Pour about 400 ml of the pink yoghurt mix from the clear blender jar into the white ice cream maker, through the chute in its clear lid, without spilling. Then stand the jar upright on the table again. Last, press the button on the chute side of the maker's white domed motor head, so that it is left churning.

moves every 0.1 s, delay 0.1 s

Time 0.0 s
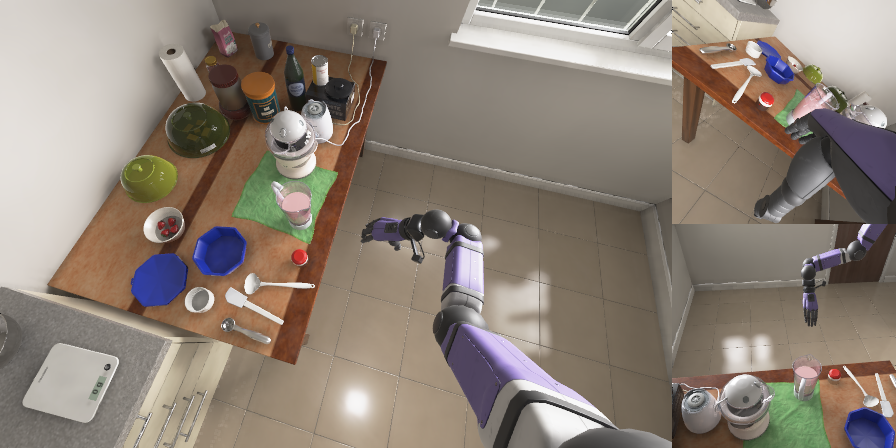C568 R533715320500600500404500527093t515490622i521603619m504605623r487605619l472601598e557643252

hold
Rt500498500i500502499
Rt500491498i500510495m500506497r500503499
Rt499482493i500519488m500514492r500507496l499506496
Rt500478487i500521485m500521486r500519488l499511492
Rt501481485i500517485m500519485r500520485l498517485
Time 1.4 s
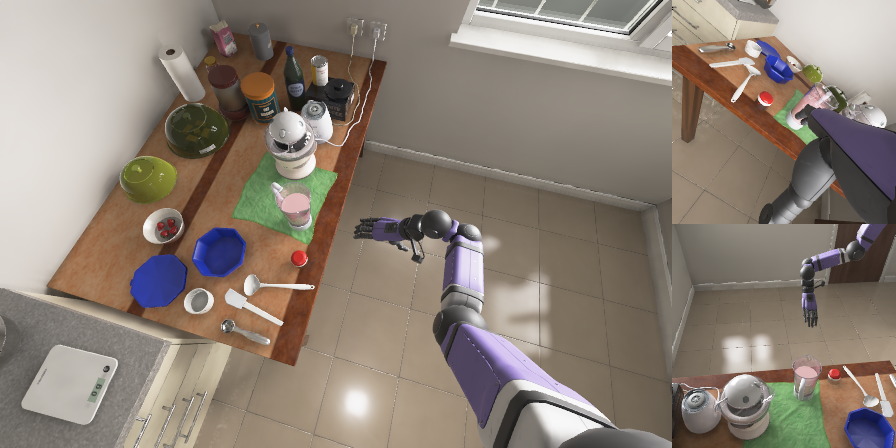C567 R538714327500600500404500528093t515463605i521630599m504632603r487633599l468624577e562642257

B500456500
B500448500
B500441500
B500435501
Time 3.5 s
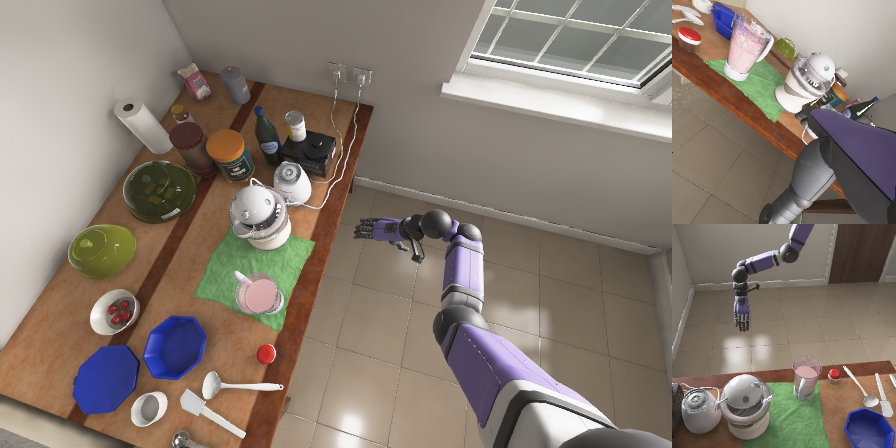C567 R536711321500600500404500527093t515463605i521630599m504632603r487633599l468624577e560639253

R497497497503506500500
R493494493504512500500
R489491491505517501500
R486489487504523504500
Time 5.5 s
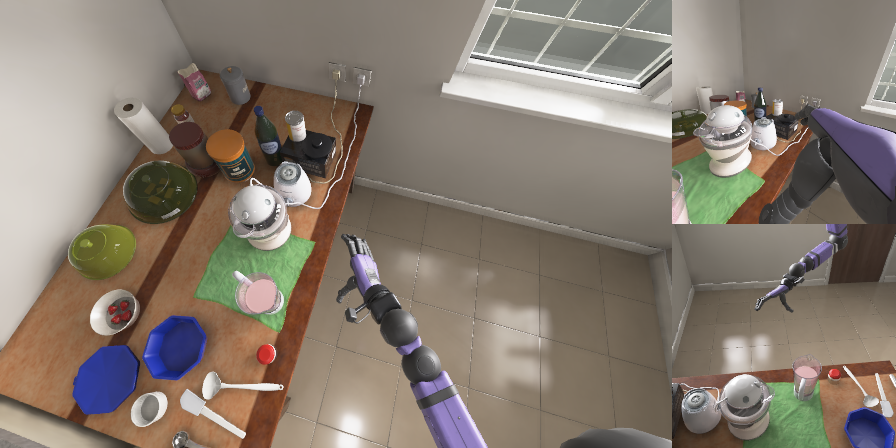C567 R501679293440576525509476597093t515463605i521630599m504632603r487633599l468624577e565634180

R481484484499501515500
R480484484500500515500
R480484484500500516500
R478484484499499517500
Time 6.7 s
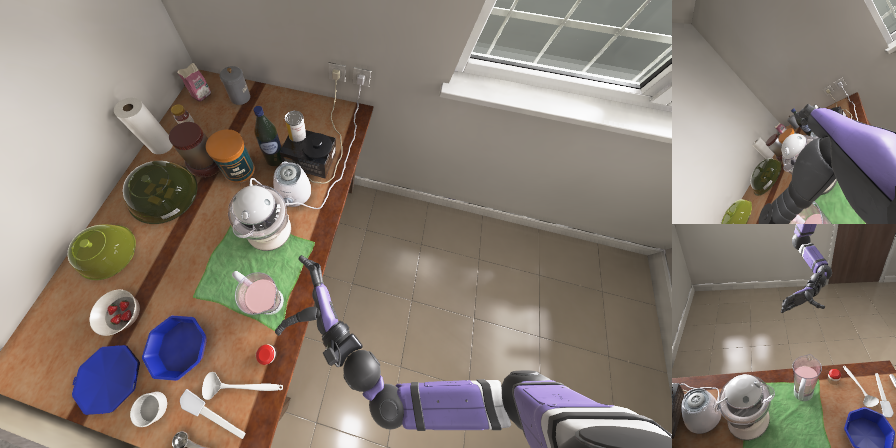C567 R469657274404511526525495597093t515463605i521630599m504632603r487633599l468624577e582638225

R483496494500505510500
R493499498500503504500
hold
R500501500500500500500
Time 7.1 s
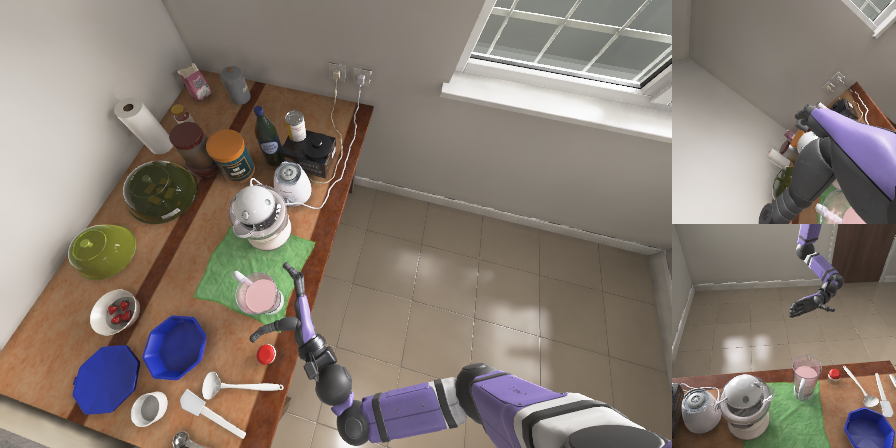C567 R460655271406493532532500595093t515463605i521630599m504632603r487633599l468624577e567643226

hold
hold
R500502500
R500506500e501507500
R500511500e501512500
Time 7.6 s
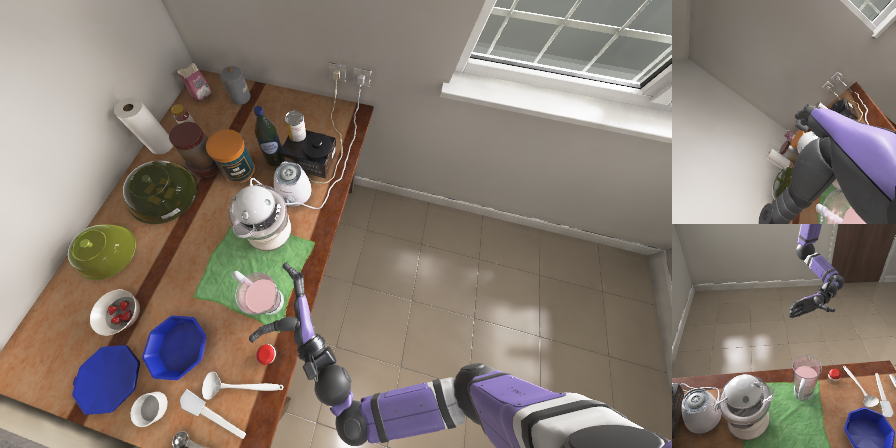C567 R460655271406493532533500595093t515463605i521630599m504632603r487633599l468624577e567643226

R500515500e501517500
R500518500e501519500
R500523500e500522500
R500526500e499522500
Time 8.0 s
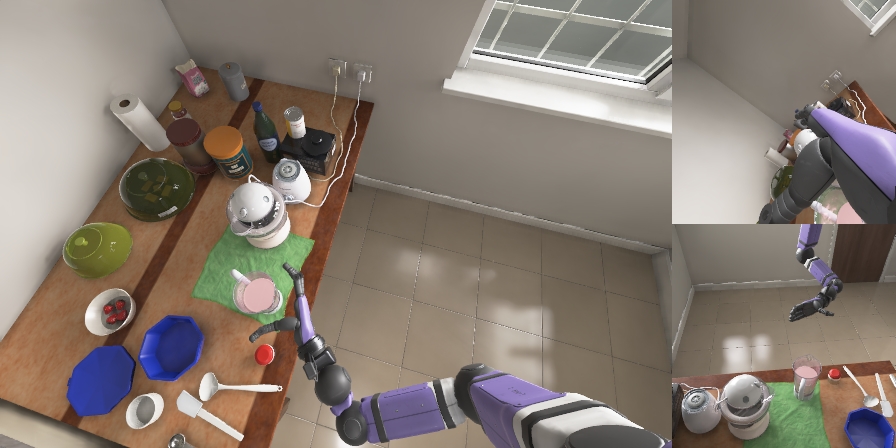C567 R464655269406493533533500595093t515463605i521630599m504632603r487633599l468624577e572643224

R500527500e498522499
R500524500e499521500
R500522500e500521500
R500520500e500521500
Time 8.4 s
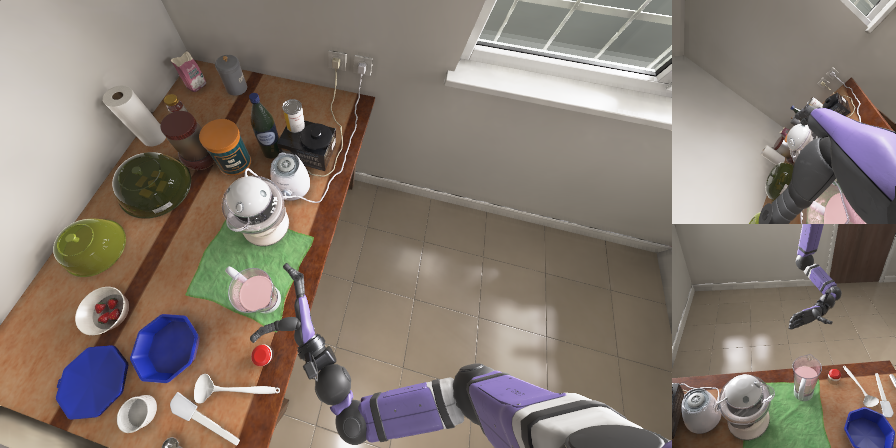C567 R463660271406493532533500595093t515463605i521630599m504632603r487633599l468624577e569647226

R500521500e500521500
R500520500e501521500
R500521500e500521500
R500521500e500521500
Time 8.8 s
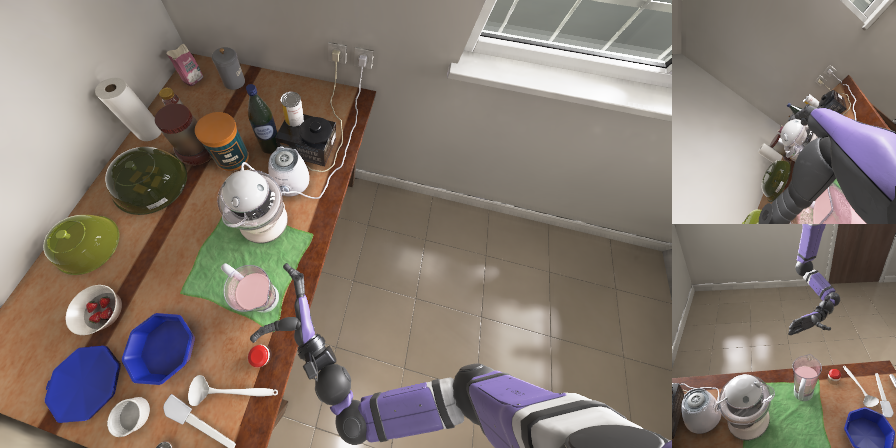C567 R458665273406493533533500594093t515463605i521630599m504632603r487633599l468624577e564651227

R500520500e500521500
R500521500e500521500
R500521500e500521500
R500521500e500521500
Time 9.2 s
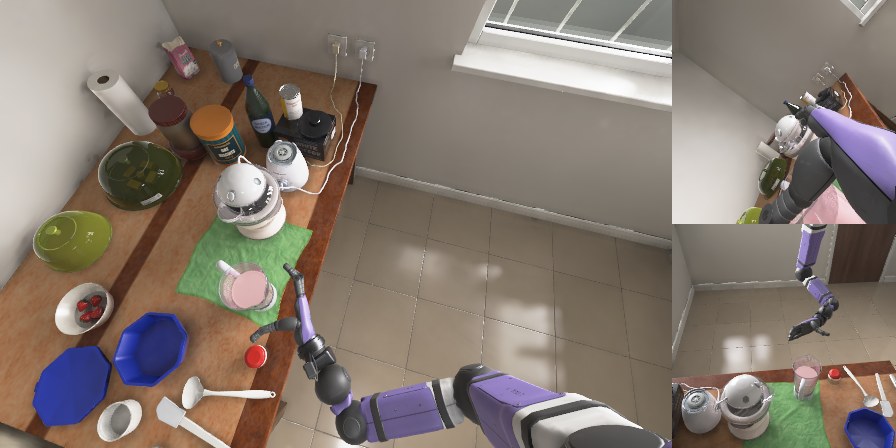C567 R460661273406493532532500595093t515463605i521630599m504632603r487633599l468624577e567648228

R500520500e501521500
R500521500e500521500
R500521500e500521500
R500520500e500521500
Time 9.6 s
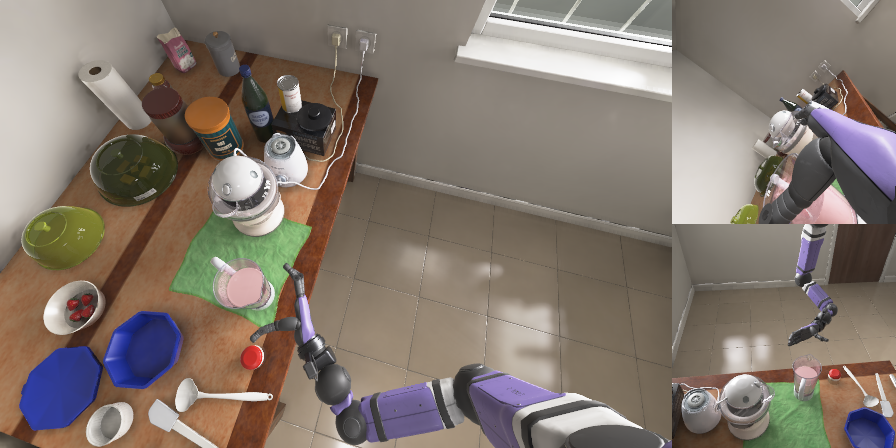C567 R465663274406493533533500594093t515463605i521630599m504632603r487633599l468624577e571650229

R500521500e500521500
R500522500e500521500
R500521500e500521500
R500520500e501521500
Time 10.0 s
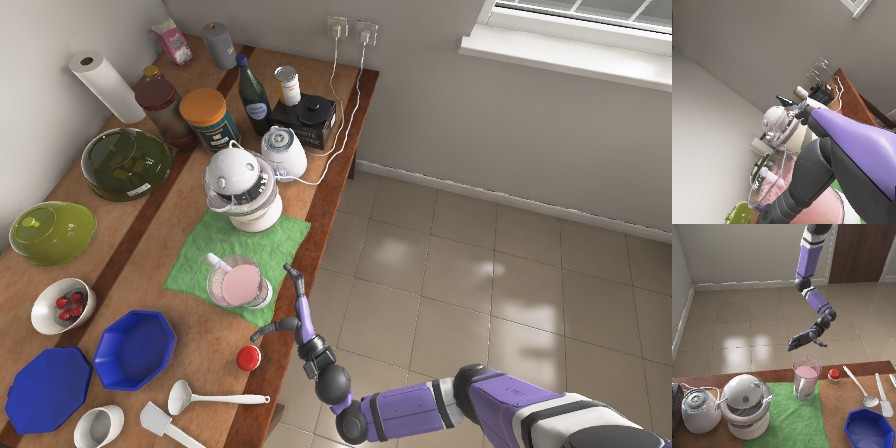C567 R464663272406493533533500595093t515463605i521630599m504632603r487633599l468624577e570650226

R500521500e500521500
R500521500e500521500
R500520500e500521500
R500521500e500521500
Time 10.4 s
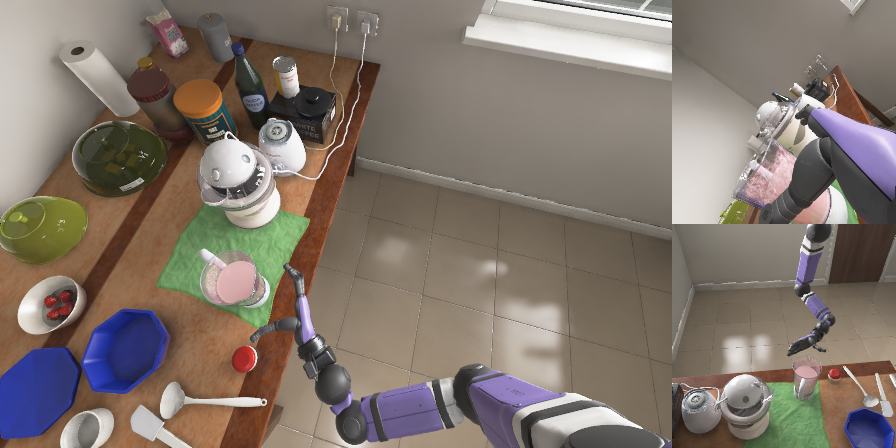C567 R462660270406493532532500595093t515463605i521630599m504632603r487633599l468624577e568647225

R500521500e500521500
R500521500e500521500
R500519500e501521500
R500517500e502521500
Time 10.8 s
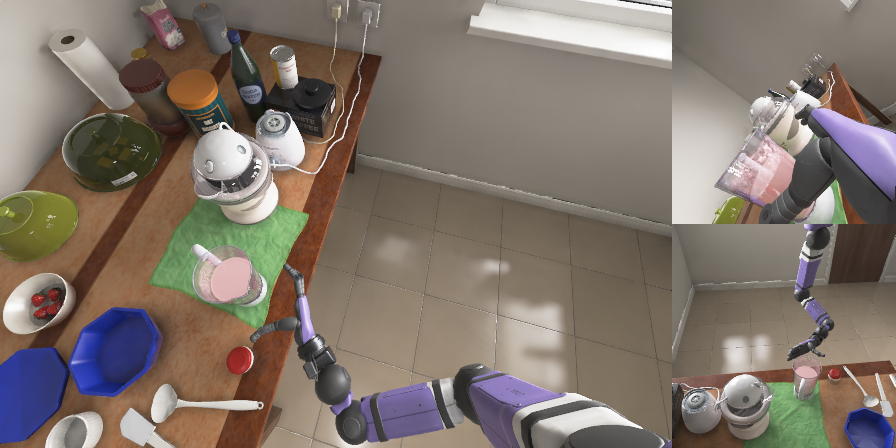C567 R459660272405493532532500595093t515463605i521630599m504632603r487633599l468624577e566646228

R500513500e502518500
R500508500e501511500
R500504500e500504500
hold
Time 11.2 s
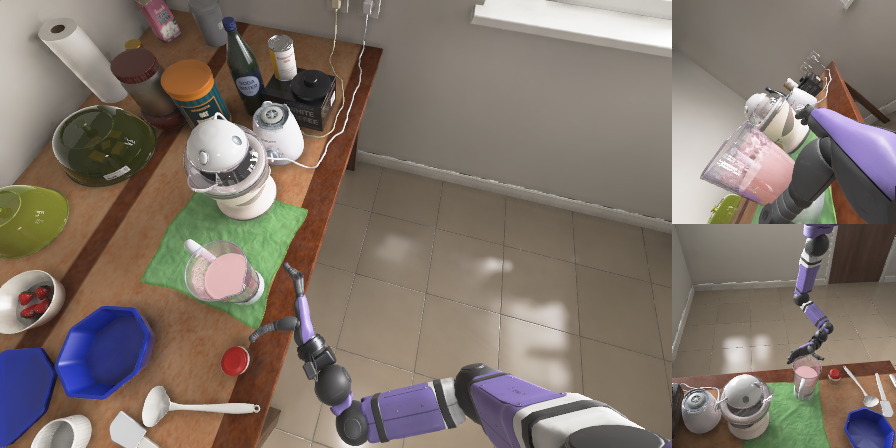C567 R463662276405493532532500595093t515463605i521630599m504632603r487633599l468624577e570650231

hold
hold
R492502503500502501500
R484504507501504502500
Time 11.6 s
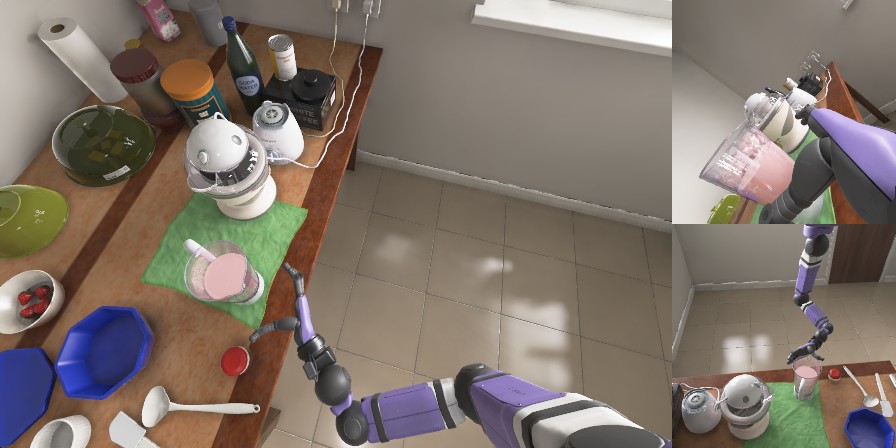C567 R457654276406493533533500594093t515463605i521630599m504632603r487633599l468624577e564642231

R473505511502507504500
R469506514502508504500
R468505516501507503500
R472504515500505502500
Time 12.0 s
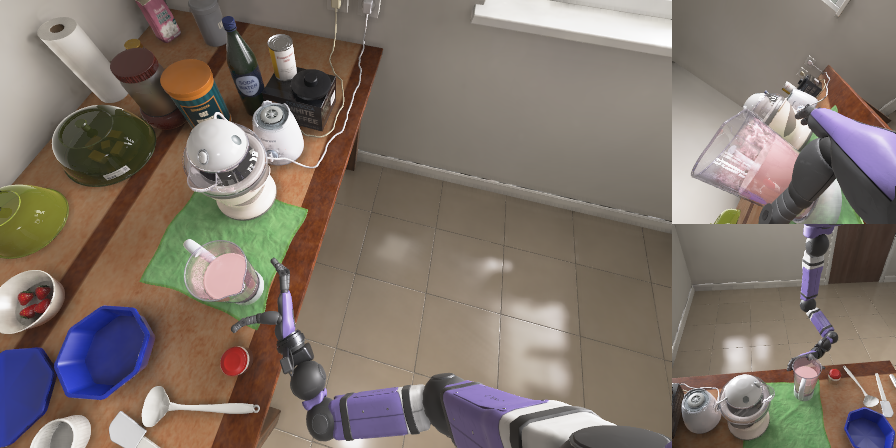C567 R445656282410487541542500591093t515463605i521630599m504632603r487633599l468624577e549644227

R478503514500503501500
R481501511
R487501509
R493501505
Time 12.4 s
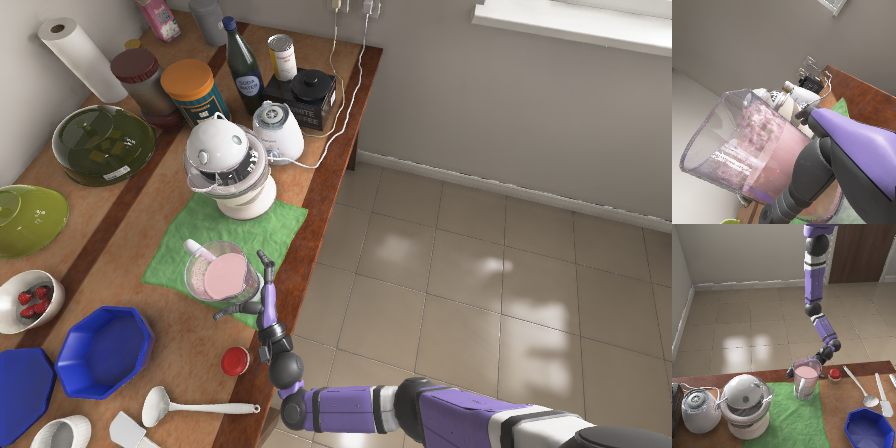C567 R436657287412486545545500589093t515463605i521630599m504632603r487633599l468624577e535644225

hold
R499500500
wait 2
Rt500503502i500496504m500495504r500495504l501497505
Rt500504503i500495505m500494505r500495505
